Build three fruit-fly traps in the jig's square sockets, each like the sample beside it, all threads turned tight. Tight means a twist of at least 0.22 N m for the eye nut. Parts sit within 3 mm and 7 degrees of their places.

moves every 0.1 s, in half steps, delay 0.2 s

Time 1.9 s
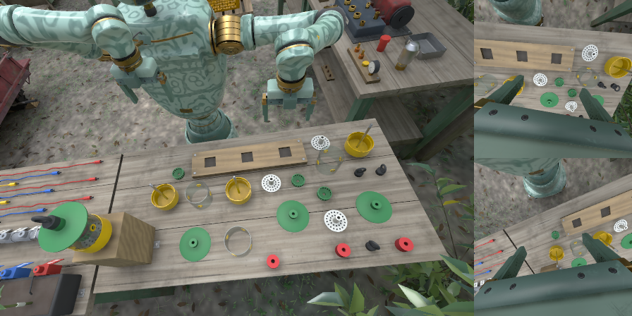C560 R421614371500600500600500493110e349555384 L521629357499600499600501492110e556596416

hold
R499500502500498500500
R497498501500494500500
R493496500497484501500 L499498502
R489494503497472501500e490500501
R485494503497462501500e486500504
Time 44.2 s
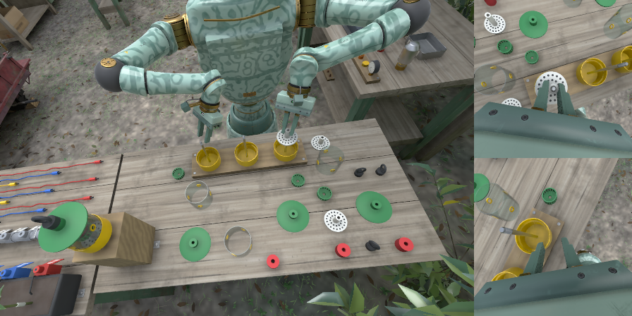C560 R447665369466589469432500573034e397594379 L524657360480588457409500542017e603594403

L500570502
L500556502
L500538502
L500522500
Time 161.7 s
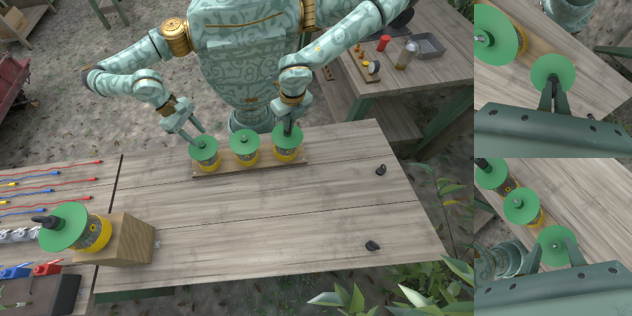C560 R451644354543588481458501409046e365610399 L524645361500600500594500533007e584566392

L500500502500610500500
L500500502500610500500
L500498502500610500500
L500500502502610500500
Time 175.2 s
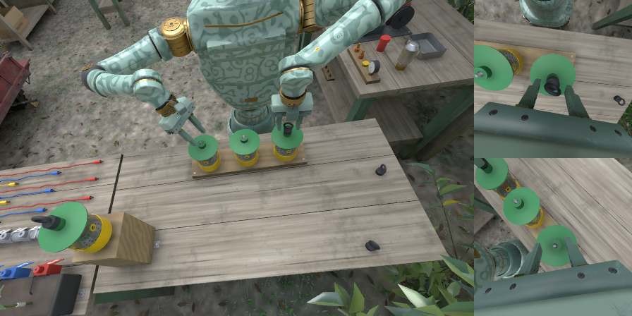C560 R451644354543588481458501409046e365610399 L524646361500600500600500508048e583564393

L500500500500386500500e494494501
L498498500500394500460
L500498500500430500460
L502498502498470500470
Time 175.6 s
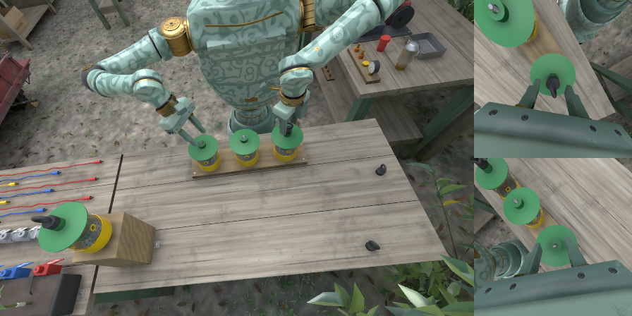C560 R451644354543588481458501409046e365610400 L524646361500600500562500579048e582563393

L502500502500492500500
L500500500500498500500
L500500500
L500500502500500500497
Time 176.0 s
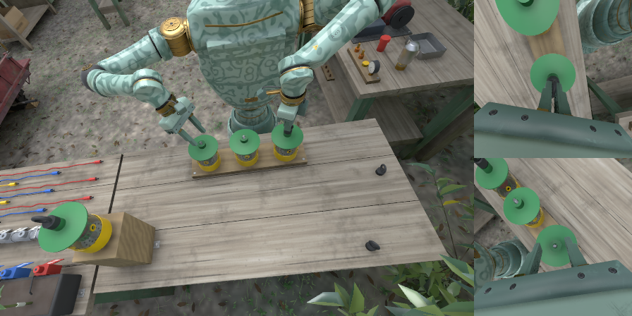C560 R451643354543588481458501409046e365610400 L524646361500600500542500591007e580560395

L500500500500500500505
hold
hold
hold
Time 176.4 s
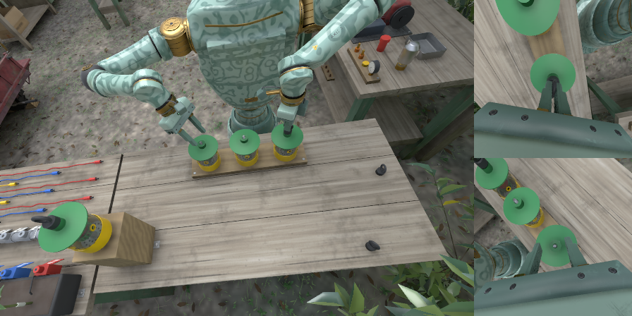C560 R451644354543588481458501409046e365610400 L524646361500600500542500591007e580560395

L500500502500546500500
L500500502500592500500
L500500502500610500500
L500500500500612502500
L500500502500612500500
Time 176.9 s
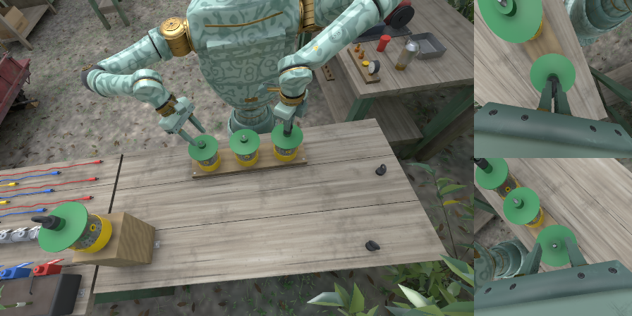C560 R451644354543588481458501409046e365610400 L524646362500600500568500573007e582563393

L500500502500610500500
L500500502502612500500
L500500502502612500500
L500500502502612500500
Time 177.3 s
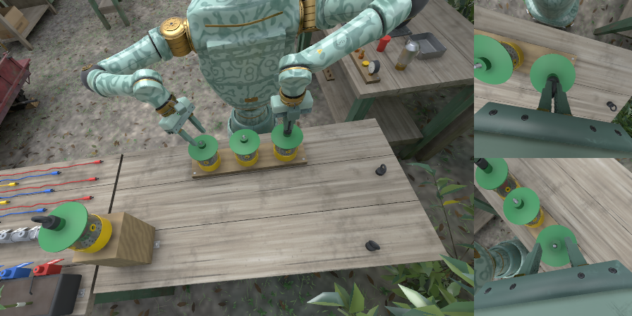C560 R451644354543588481458501409046e365610400 L524646361500600499600500500007e588573390

L500500502500610500500
L500500502500610500500
L500500502500610500500
L498500502500612500500
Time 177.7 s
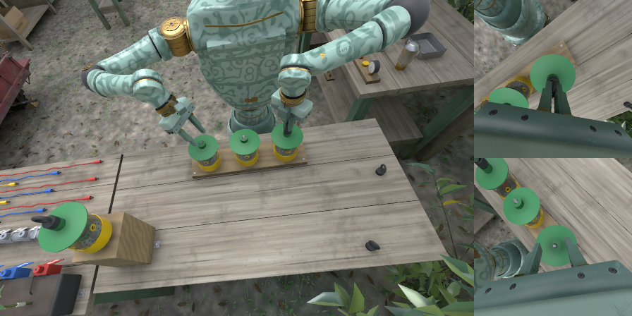C560 R451644354543588481458501409046e365610400 L524646361500600500568500426007e591582388

L498500502500612500500
L500502502500612500500
L500502502500610500500
L500502502500610500500
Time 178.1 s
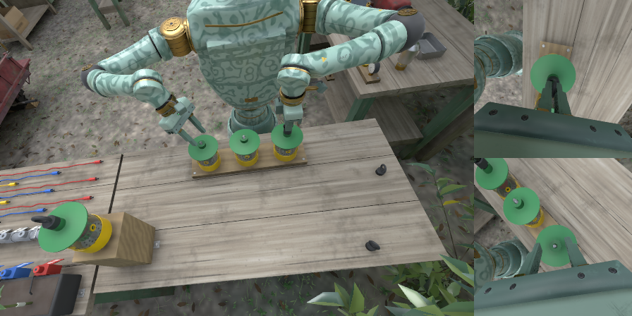C560 R451644354543588481458501409046e365610400 L524646361500600500492500400007e592590386

L498502502500612500500e497548492
L498502502500612500500
L498502502500612500500
L500502502500612502500
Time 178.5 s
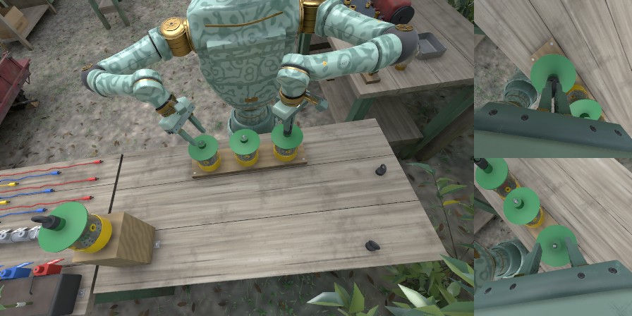C560 R451644354543588481458501409046e365610400 L524646361500600500422500438007e592599384

L498502504500610502500e490548495
L498502504500612502500
L498502504500612500500
L498502502502610502500e494524499
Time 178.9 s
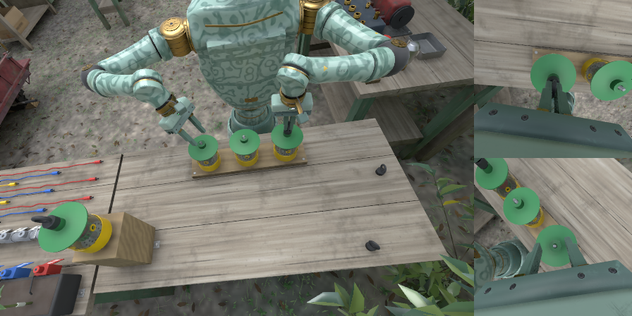C560 R451644354543588481458501409046e365610399 L524646361500600500401500515007e591608383

L498502502502612502500e498508500
L498502504500612502500e500502500
L498500504500612502500e500506500
L498502504502612502500
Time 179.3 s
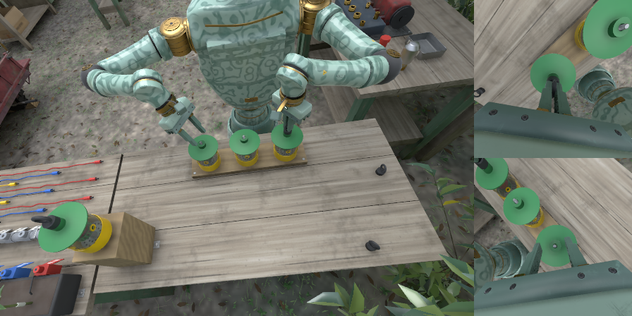C560 R451643354543588481458501409046e365610400 L524646361500600500444500583007e590613383

L498502504502604502540
L498502504502570502540
L498502504502532502540
L500498500500510500511
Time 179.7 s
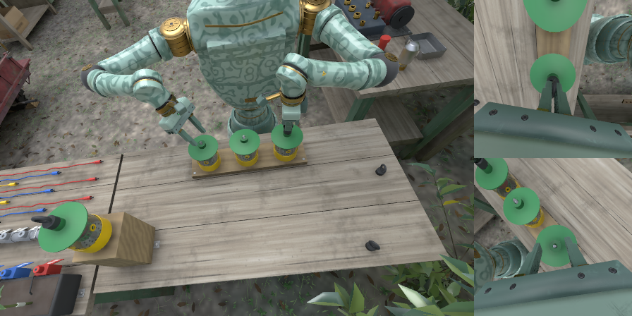C560 R451644354543588481458501409046e365610399 L524646361500600500520500598007e589616383

L500498500
hold
hold
hold
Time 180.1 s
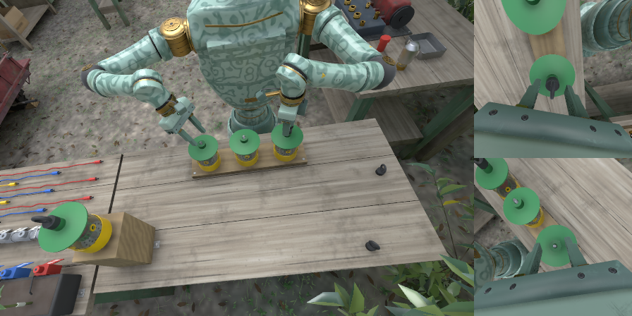C560 R451644354543588481458501409046e365610399 L524646361500600500534500594048e588618382

hold
L500500502500456500500
L500500502500414500500
L500498500500396500500
L500498500500394500500
L500498500500394500500e508466503
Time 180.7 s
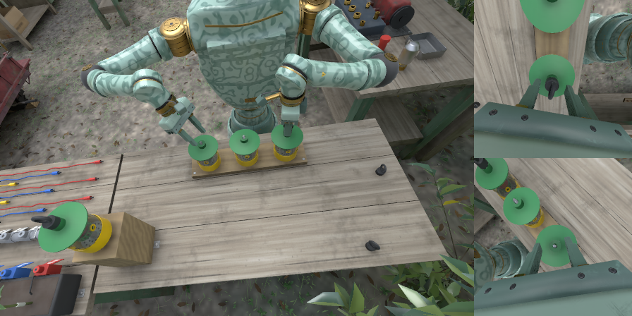C560 R451644354543588481458501409046e365610399 L524646361500600500504500600048e589614383

L502498500500396500500
L502498500500396500500
L500498502500394500500
L500498502500394500500
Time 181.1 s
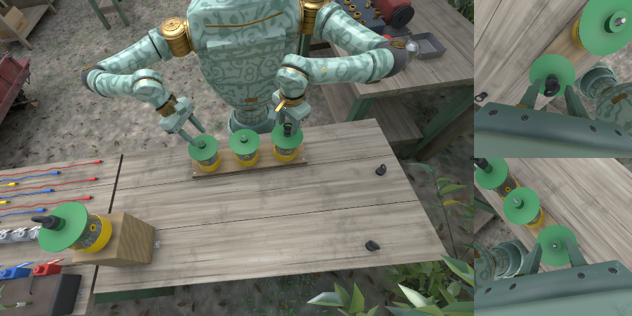C560 R451644354543588481458501409046e365610399 L524646361500600500426499568048e592604384

L500498502500394500500
L500498500500396500500
L500498500500394498500
L502500500500394498500
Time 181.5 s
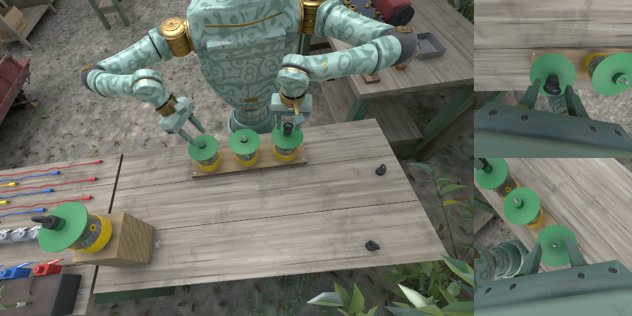C560 R451644354543588481458501409046e365610399 L524646362499600500400499506048e592598385

L500500500500396500500
L500498502500396500500
L500498502500402500460
L500498502500434500460
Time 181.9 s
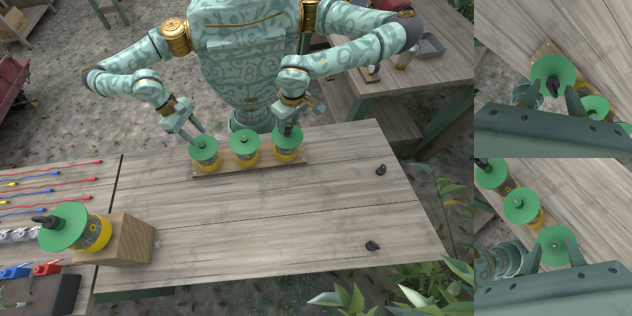C560 R451644354543588481458501409046e365610399 L524646361500600500432500427048e592587386

L500498500500470500461
L500500500500492500500
hold
hold
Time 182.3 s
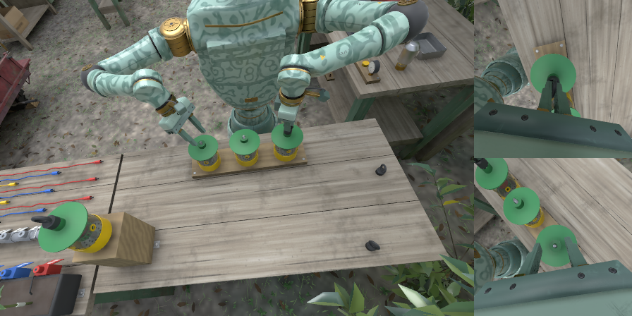C560 R451644354543588481458501409046e365610399 L524646361500600500466500406007e591584387

L502500502500500500497
L502500502500500500505
hold
L500500500
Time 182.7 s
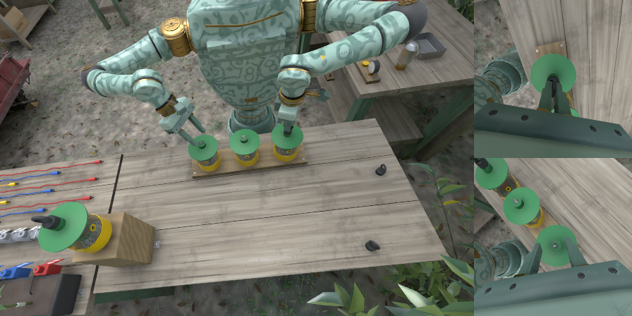C560 R451644354543588481458501409046e365610399 L524646361500600500466500406007e591584387

hold
L500500502500524500500
L500500502500566500500
L500500502500596500500
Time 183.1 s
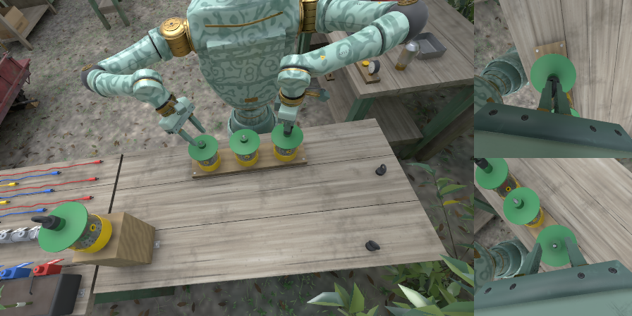C560 R451644354543588481458501409046e365610399 L524646361500600500464500407007e591584387

L500500500500606500500
L500500500500606500500
L500500502500608502500
L500500502500608502500
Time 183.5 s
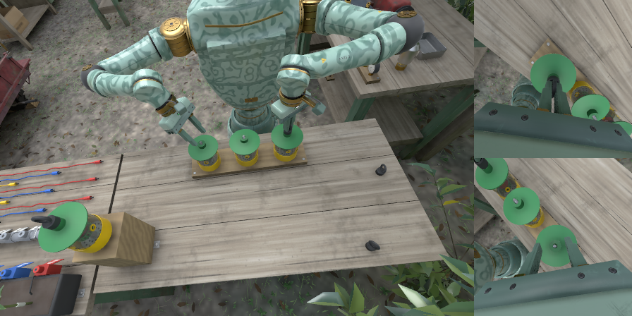C560 R451644354543588481458501409046e365610399 L524646361500600500413500450007e592590386

L500500502500608502500
L498500502500606502500
L498500502500608500500
L498500502500608500500
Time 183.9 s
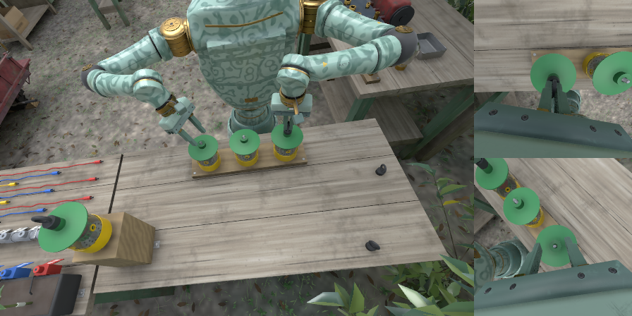C560 R451644354543588481458501409046e365610399 L524646361500600500404500527007e592599384

L498500502502608502500e492550495
L498500502502598502500
L498500502500582502505
L498500502500558502505
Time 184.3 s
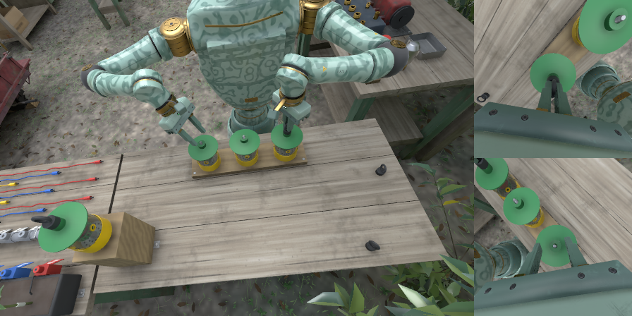C560 R451643354543588481458501409046e365610399 L524646361500600500449500586009e591607383

L498500502500530502500
L498500502500510502505
hold
hold
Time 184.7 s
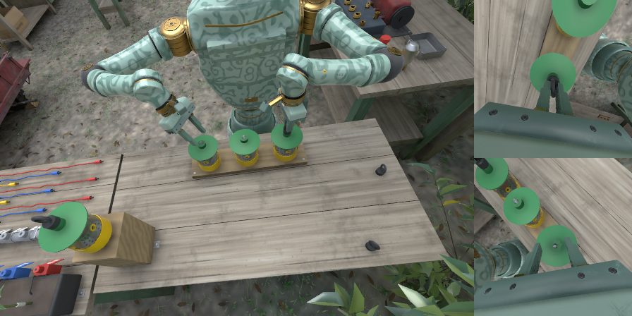C560 R451644354543588481458501409046e365610399 L524646361500600500479500598012e590612383

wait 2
L498500502500504500536
hold
L498500502
hold
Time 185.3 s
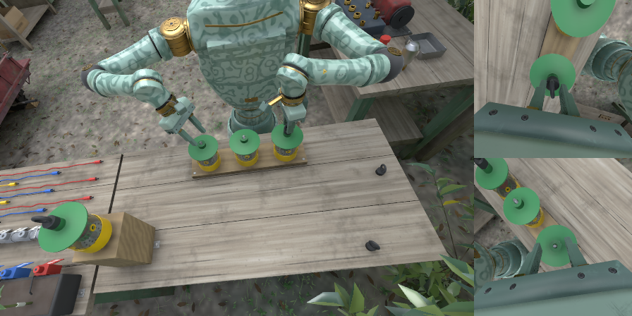C560 R451644354543588481458501409046e365610400 L524646361500600500480500598042e590612383

R500492500 L500488502
R500478500 L500466500
R500466502 L511450491
R500462502e502478496 L524440478
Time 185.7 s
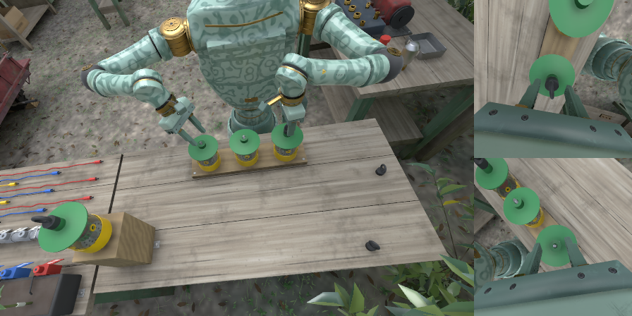C560 R451643354543588481458501409046e365610399 L524646362500600500481500598048e590611383

R500466500 L544456460
R502472500 L563490439e527494516
R502480500 L574522430e527520516
L576540428
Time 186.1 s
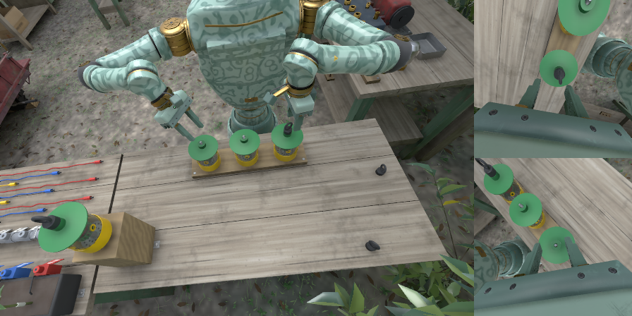C560 R451635354543588481458501409046e366606398 L531635355500600500481500598048e593604385

L568544438
L555536448
L539526461
L526518476
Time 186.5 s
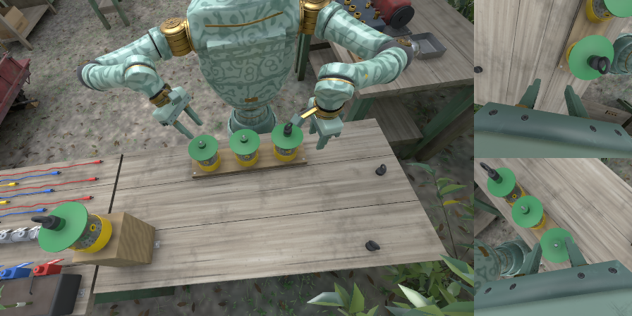C560 R451633354543588481458501409046e366605398 L544642342499600500481500598048e596610387

L513510487
hold
L500500500
hold
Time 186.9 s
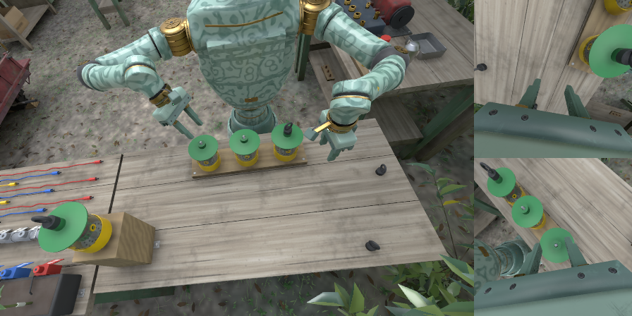C560 R451634354543588481458501409046e366605398 L550646336499600500481500598048e596614387

hold
B501500500
B503500500
B506500500
B510500500
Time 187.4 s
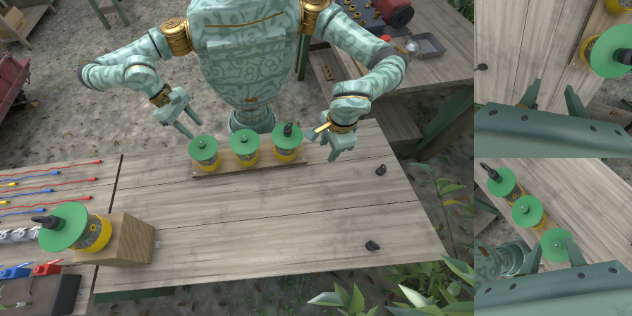C560 R451633354543588481458501409046e366605398 L550646336500600499481500598048e596614386

B514500500
B517500500
B519500500
B521500500
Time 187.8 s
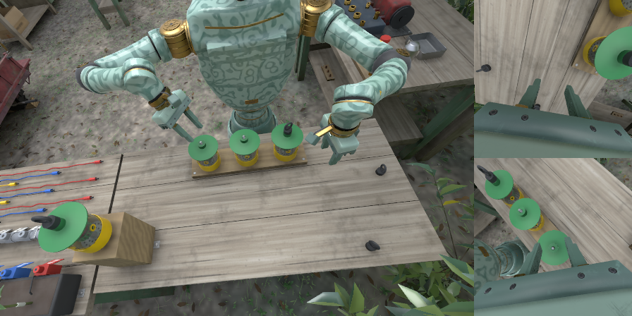C560 R452634349543588481458501409046e366605392 L551646331500600499481500598048e597614381

B522499500
B524499500
B525500500
B525500500
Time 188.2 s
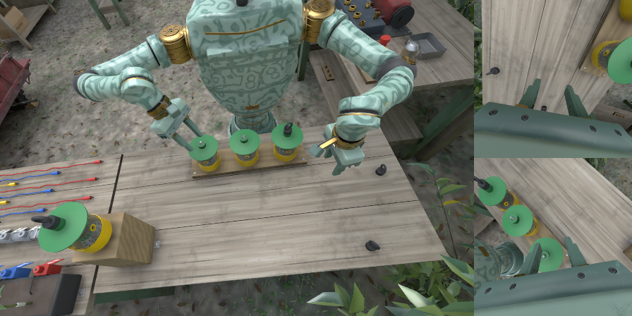C560 R452633342543588481458501409046e367605385 L551646323500600499481500598048e597614374

B524500500
B524500500
B522500500
B520500501
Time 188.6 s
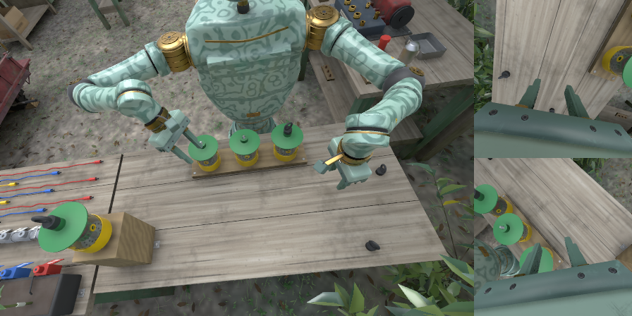C560 R453634331543588481458501409046e368605375 L552646313500600500481500598048e598614364

B518500501
B516500500
B512500500
B509500500
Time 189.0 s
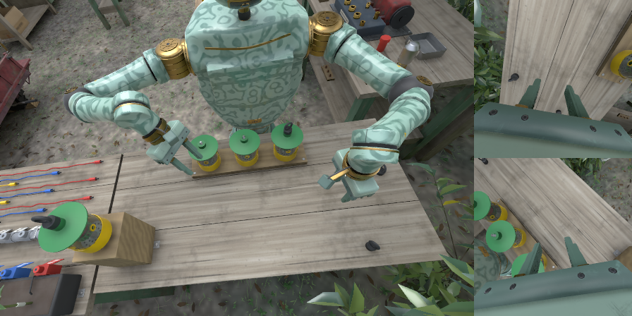C560 R454634322543588481459501409046e369605366 L553646304500600500481500598048e599614355

B505499500
hold
hold
hold
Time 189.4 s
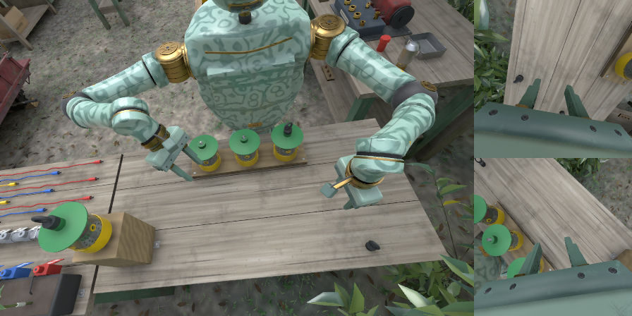C560 R454634318543588481459501409046e369605362 L553646300500600500481500598048e599614351

hold
hold
hold
hold
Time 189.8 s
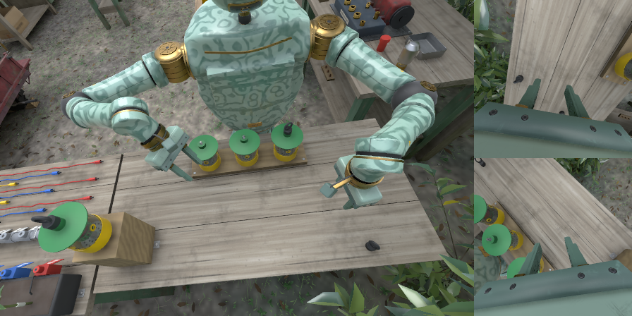C560 R454634318543588481459501409046e369605362 L553646300500600500481500598048e599614351

L504502498500492500500
L506506495500484500500
L511508491500478500500
L513510489500472500500
L515514487500468500500
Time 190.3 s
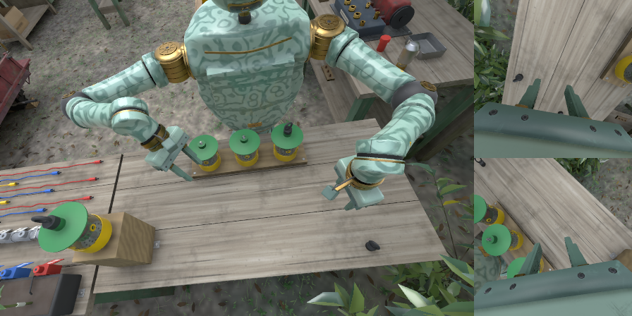C560 R454634318543588481459501409046e369605362 L554646299500600500475500597048e599614351

L515516487500464500500
L517516485500462500500
L517514485498462500500
L517514485498462500500
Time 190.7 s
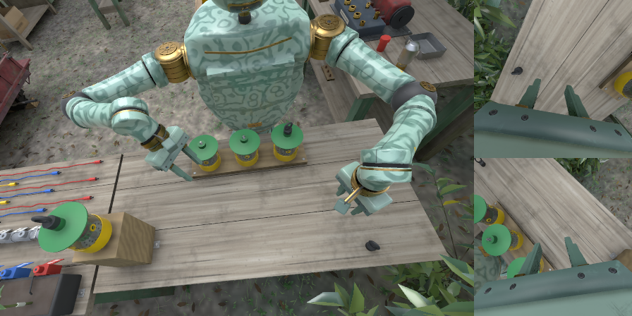C560 R454634318543588481459501409046e369605362 L557650296499600500450500587048e599615351

L517516485500462500500
L517516485500462500500
L515514485500462500500
L517514485500462500500
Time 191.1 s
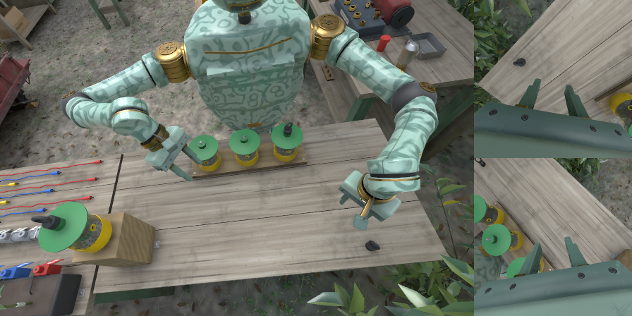C560 R454634318543588481459501409046e369605362 L560653293499600500430500572048e599615352

L517514485498462500480
L517516485498462498500
L517516485500464500500
L517514485500462500500
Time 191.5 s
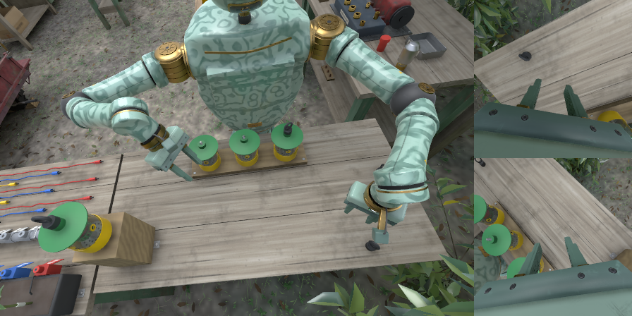C560 R454634318543588481459501409046e369605362 L564656290499600500413499549031e599616352

L515514485500462500500
L515514485498462500500
L517516485498462500500
L517516485500462500500
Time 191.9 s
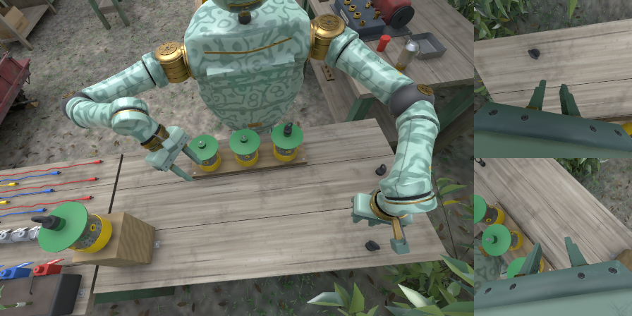C560 R454634318543588481459501409046e369605362 L568660286499600500403499523028e598616351

L517514485500462500500
L517514485500462500500
L517514485500464500500
L515516485500464500500
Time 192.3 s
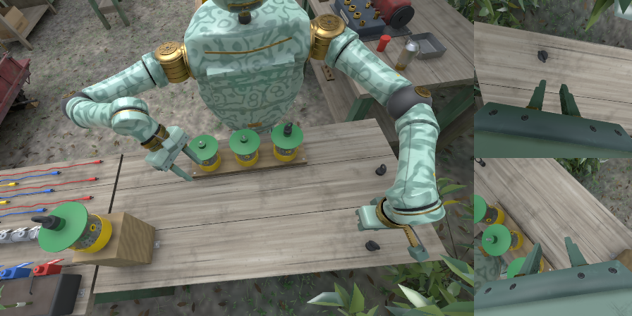C560 R454634318543588481459501409046e369605362 L571663283499600500400499495028e597617350

L515516485498462498500
L517514485498462498500
L517514485500462500500
L517514485500462500500
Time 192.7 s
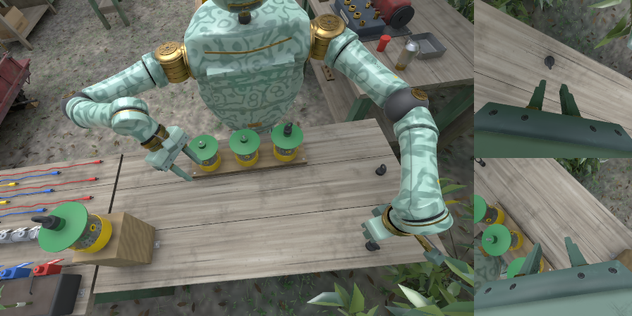C560 R454634318543588481459501409046e369605362 L575667279499600500405499467028e595617349

L517514485498464500500
L513512489498470500500
L509510493500478500500
L506506495500486500500
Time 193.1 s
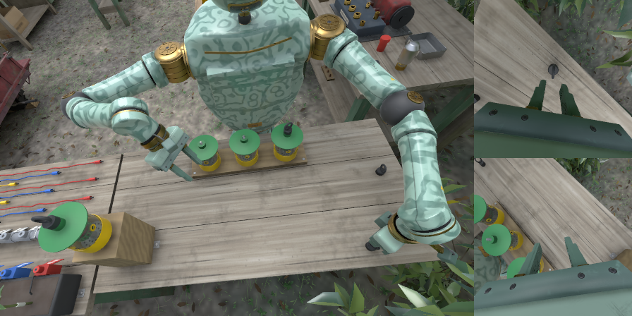C560 R454634318543588481459501409046e369605362 L578670276499600499418499442028e592618347

L504502496500492500500
L502502500
L500502500
hold
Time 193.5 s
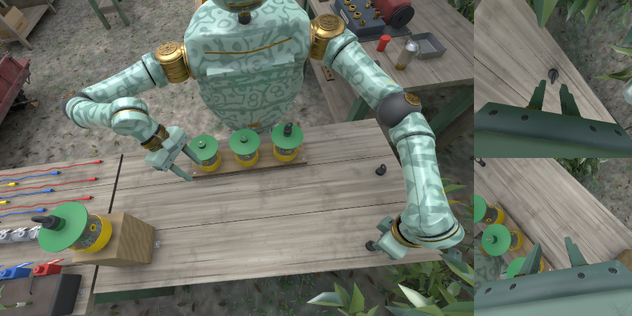C560 R454634318543588481459501409046e369605362 L580672274499600500426499433028e590618346

L498500502
hold
hold
L500518500
